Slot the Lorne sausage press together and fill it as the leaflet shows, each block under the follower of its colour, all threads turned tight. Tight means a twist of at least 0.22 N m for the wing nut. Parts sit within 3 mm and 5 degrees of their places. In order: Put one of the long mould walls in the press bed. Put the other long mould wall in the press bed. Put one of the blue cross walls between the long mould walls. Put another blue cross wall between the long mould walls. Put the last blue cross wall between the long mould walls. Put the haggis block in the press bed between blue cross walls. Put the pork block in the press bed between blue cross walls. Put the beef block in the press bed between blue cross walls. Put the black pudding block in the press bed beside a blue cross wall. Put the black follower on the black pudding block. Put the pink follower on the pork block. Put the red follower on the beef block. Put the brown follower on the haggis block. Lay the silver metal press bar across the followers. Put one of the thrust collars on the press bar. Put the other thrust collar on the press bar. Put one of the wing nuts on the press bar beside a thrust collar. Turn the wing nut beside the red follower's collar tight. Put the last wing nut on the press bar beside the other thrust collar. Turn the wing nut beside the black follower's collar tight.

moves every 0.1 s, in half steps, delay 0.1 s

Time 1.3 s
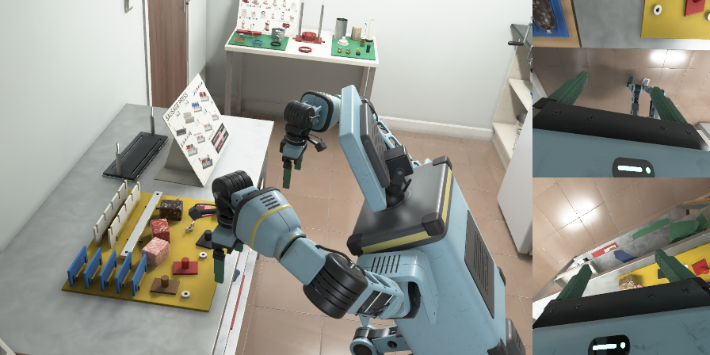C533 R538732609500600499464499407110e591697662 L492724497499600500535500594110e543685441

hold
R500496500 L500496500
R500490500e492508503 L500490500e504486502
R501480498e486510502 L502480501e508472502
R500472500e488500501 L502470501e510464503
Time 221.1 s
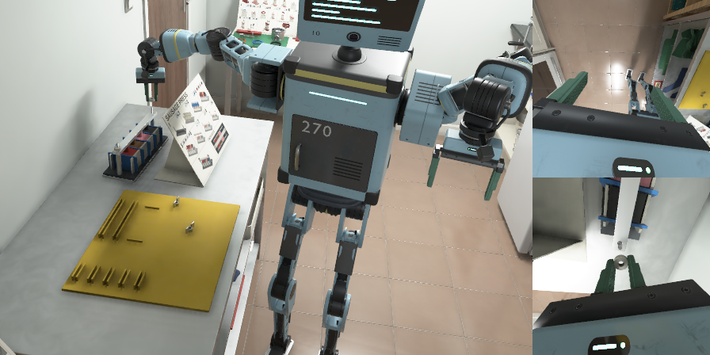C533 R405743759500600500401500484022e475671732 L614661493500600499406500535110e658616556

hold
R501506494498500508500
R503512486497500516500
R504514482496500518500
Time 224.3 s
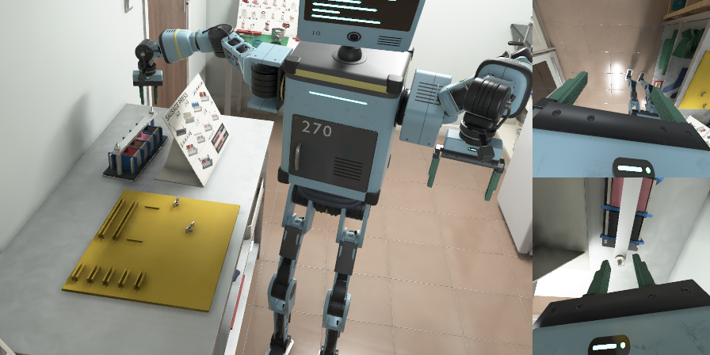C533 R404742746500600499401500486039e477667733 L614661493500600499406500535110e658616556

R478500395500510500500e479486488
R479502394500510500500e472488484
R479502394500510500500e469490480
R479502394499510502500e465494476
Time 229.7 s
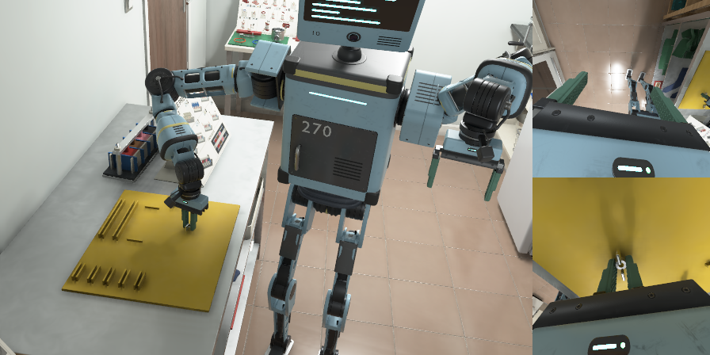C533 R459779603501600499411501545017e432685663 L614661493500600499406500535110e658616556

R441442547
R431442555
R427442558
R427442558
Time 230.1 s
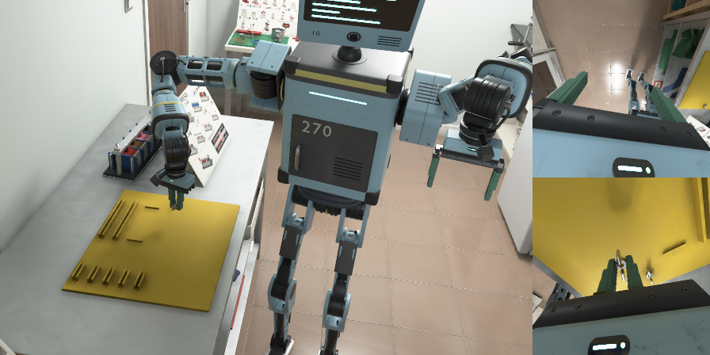C533 R446766613501600499411501545017e433676679 L614661493500600499406500535110e658616556

R427444558502502501500
R427444558
R427444558e531482560
R427448562e531488555
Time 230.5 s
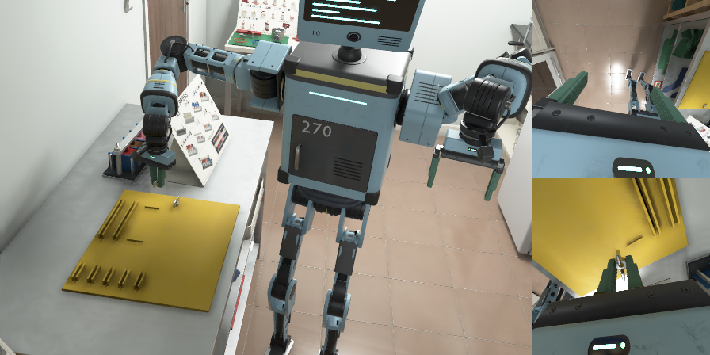C533 R429753626500600499411500545017e439669695 L614661493500600499406500535110e658616556

R428456569
R431466577
R436480584
R439488588e529492537
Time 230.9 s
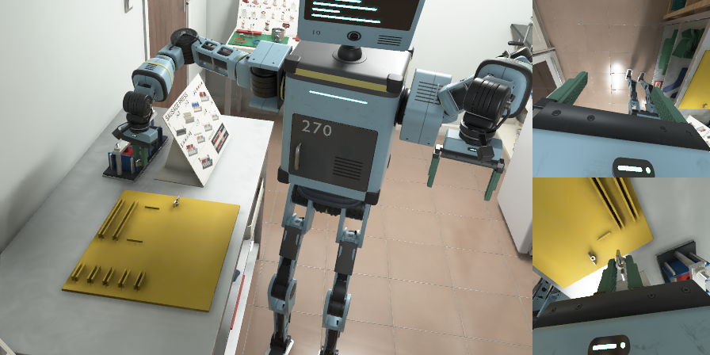C533 R414744642500600499411501545017e446666706 L614662493500600499406500535110e658616556

R443496592e528496534
R444500595e524496528
R444500595502502501500e519498520
R445498593e514500516
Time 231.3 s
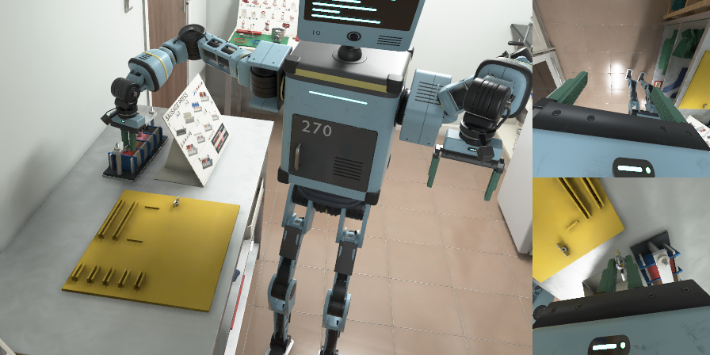C533 R401743662500600499411500546017e452664714 L614661493500600499406500535110e658616556

R449498589e512502512
R457500573500500500500
R470500552
R485498526
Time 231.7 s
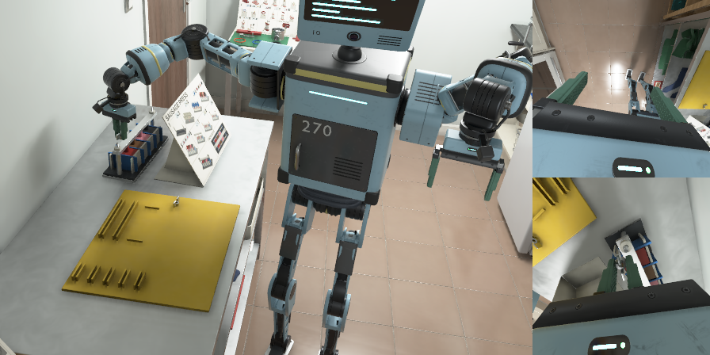C533 R390743680500600499411500546017e454664716 L614661493500600499406500535110e658616556

R496500509
R500500500
hold
hold
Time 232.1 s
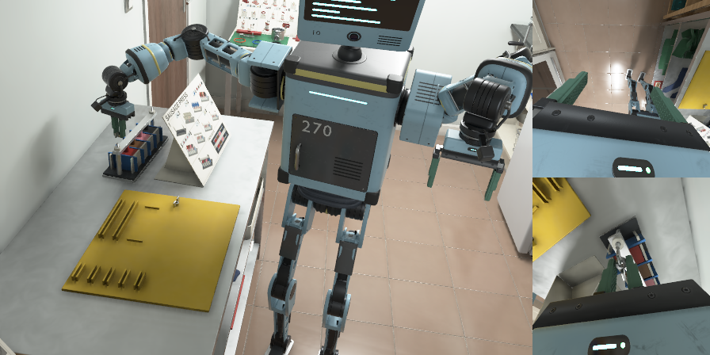C533 R389743682500600499411500546017e455665716 L614661493500600499406500535110e658616556

hold
R498506490504500506500
R496512480506500514500
R495514478507500517500
R496514480506500514500
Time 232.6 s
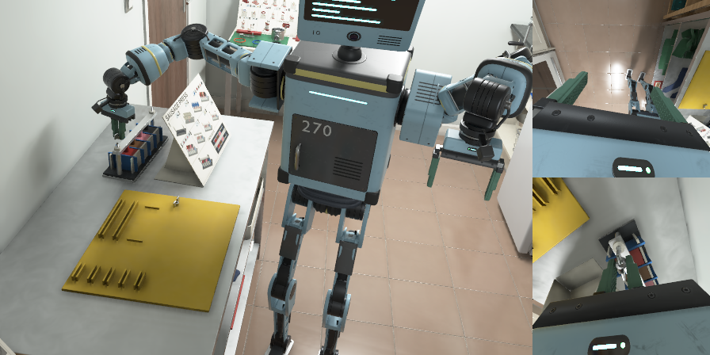C533 R389745680495600502411494546017e454664716 L614661493500600499406500535110e658616556

R497514487505500509500
R497512496
R496508503498500499500
R494506504497500496500
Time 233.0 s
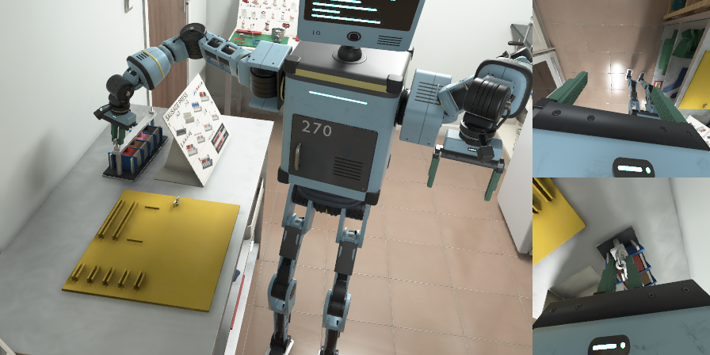C533 R388748677488599506412486546017e453663715 L614661493500600499406500535110e658616556

R494506504495500491500
R498506499494500486500
R501506498492500485500
R501508498492500489500
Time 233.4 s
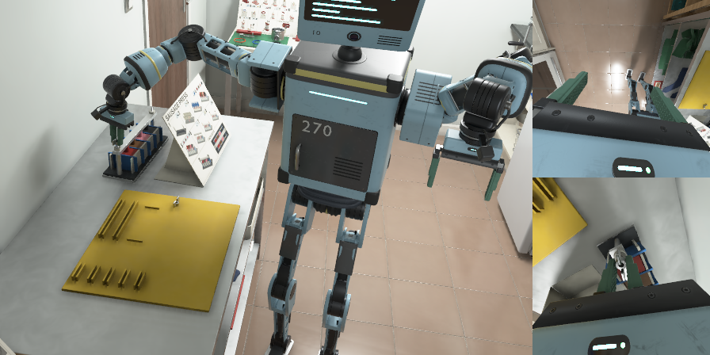C533 R387749678494600502412494546017e452665713 L614661493500600499406500535110e658616556

R501510498
R501510498499506497500
R501506498500542500500e496504496
R501502498500582500500
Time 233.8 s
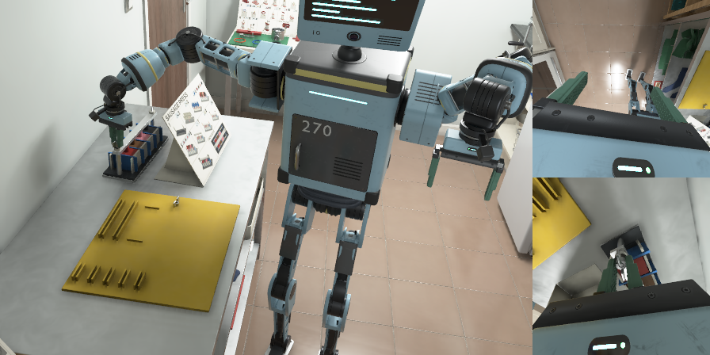C533 R388751678500600499412500548017e450666712 L614661493500600499406500535110e658616556

R501502498500600500500e498500499
R501502498499604502500
R501502498499604502500
R501502498500604500500e499498497
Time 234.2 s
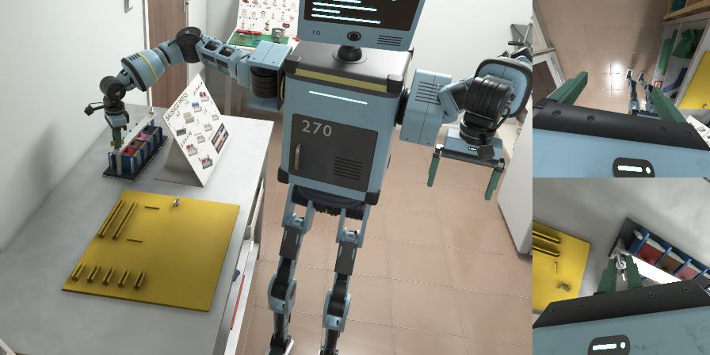C533 R388751678500600499463501593017e450666712 L614661493500600499406500535110e658616556

R499500497500604500500
R501500498499596502500
R501500498500560500500
hold
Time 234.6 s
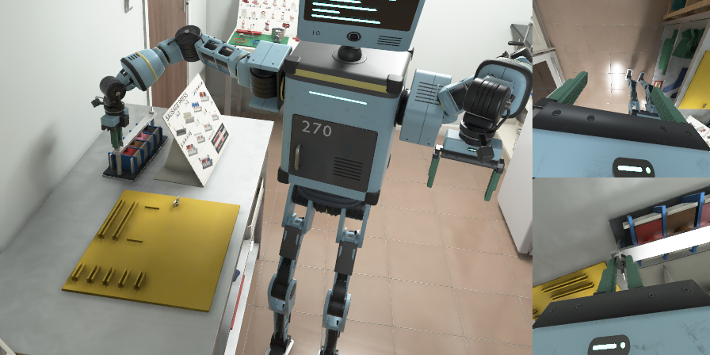C533 R388751677499600499538501592017e450664711 L614661493500600499406500535110e658616556

hold
hold
R501500498500500500510
R501500498500500500508
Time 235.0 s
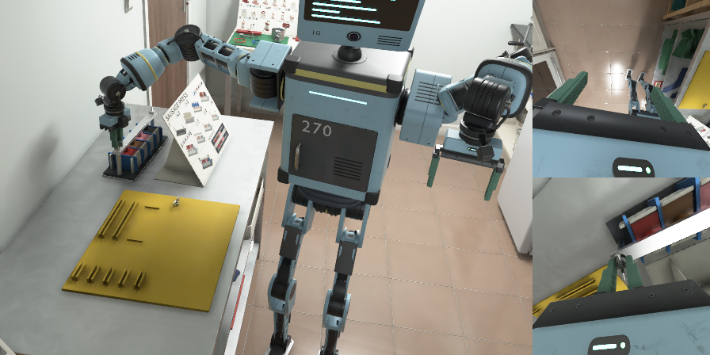C533 R388751677500600499546501589017e450664711 L614661493500600499406500535110e658616556

hold
hold
R499496502
R501476503
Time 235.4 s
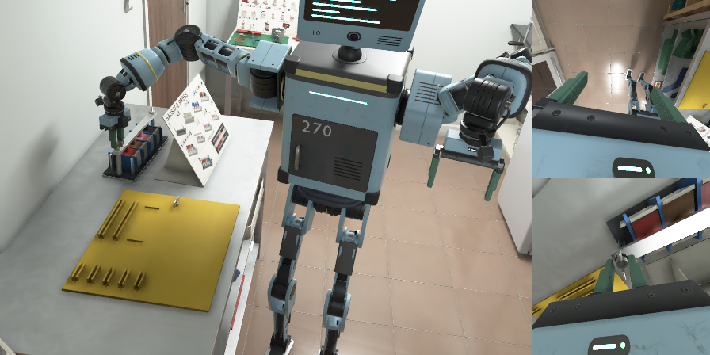C533 R388751677500600499546501589025e450664711 L614661493500600499406500535110e658616556

R500458500503498499475
R492468480503490499500
R481492466500480500500
R473512487500474500500e481518480
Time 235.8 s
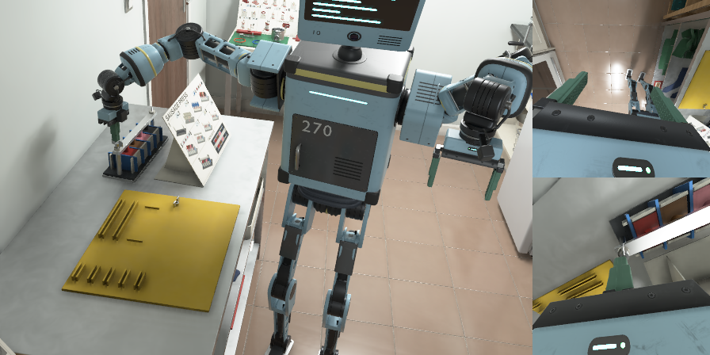C533 R387745675500600500541500591000e450662711 L614661493500600499406500535110e658616556

R474518521501474498500e490518488
R489512539500476500500
R506504543500476500500
R523500540500474500500
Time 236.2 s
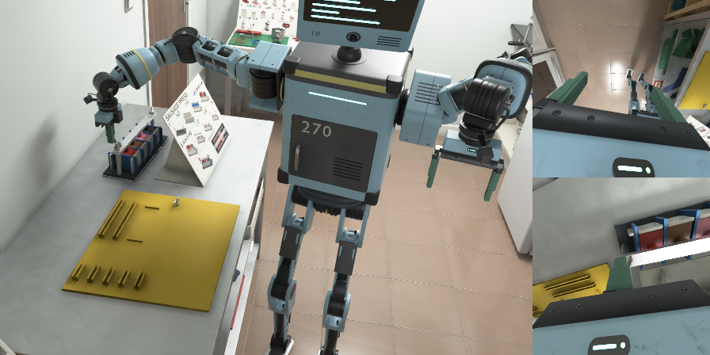C533 R383747678500600500523500597000e448665708 L614661493500600499406500535110e658616556

R538502528500474500500
R544502506501476498500
R544500488501474498500
R531498469500474500500
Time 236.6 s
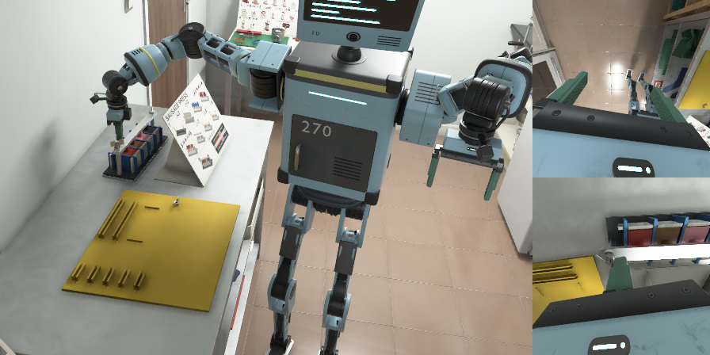C533 R390748682500600500504500600000e453663714 L614661493500600499406500535110e658616556

R516500459500474500500e495506497
R495502455499474497500
R478500458499476497500
R466500474500476500500
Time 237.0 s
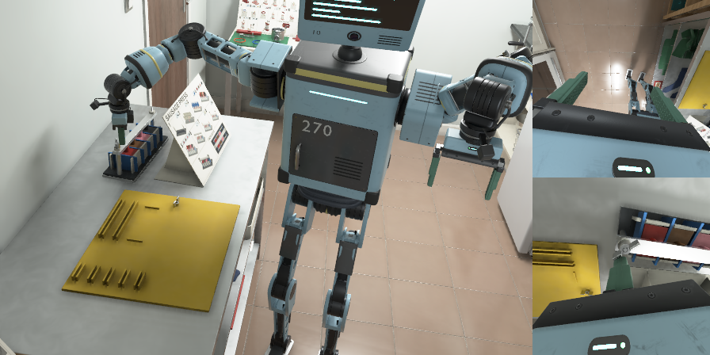C533 R392748675500600500484500599000e453663714 L614661493500600499406500535110e658616556

R458500490499474502500
R459500511500474500500
R466500528500476500500
R482500540500476500500
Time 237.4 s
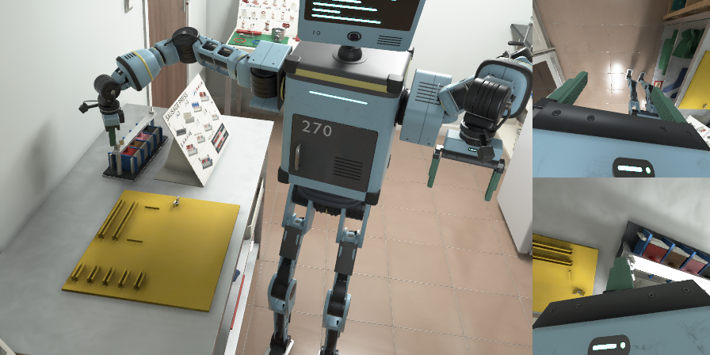C533 R384748674501600500465500594000e448665708 L614661493500600499406500535110e658616556

R499500547500474500500
R519502543500474500500e525498530
R535502528500476500500e531496536
R543500512502476501500
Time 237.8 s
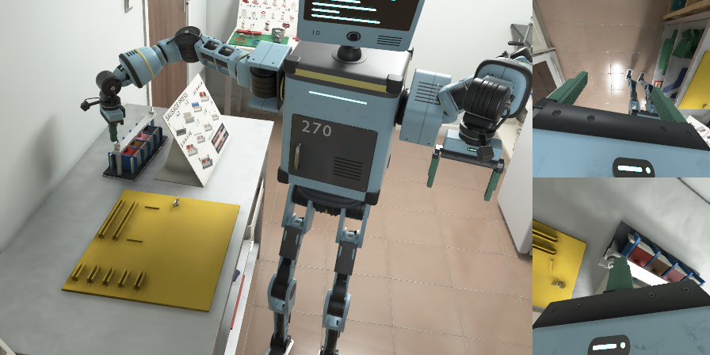C533 R385748682500600500447501585000e450665711 L614661493500600499406500535110e658616556

R545500491500474500500
R533500474500474500500
R519500461501474498500
R500500455501474498500
